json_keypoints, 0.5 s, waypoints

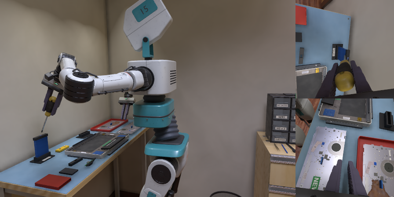R 388 -343 78, 2 54 -84, 100 -2 1, 16. L 462 322 267, 50 -5 -87, 85 22 48, 33. Base. Camera -278 1112 449, 30 -94 -14, -95 -30 -2
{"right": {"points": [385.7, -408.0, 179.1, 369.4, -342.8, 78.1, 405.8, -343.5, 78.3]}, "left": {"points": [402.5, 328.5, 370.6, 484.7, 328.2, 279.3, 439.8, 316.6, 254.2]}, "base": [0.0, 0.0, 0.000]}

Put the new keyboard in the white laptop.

{"right": {"points": [313.3, -389.0, 160.2, 296.2, -323.4, 59.6, 332.6, -324.0, 59.6]}, "left": {"points": [402.4, 328.3, 370.5, 480.4, 327.0, 276.8, 444.0, 317.6, 256.4]}, "base": [-0.1, 0.1, 0.000]}
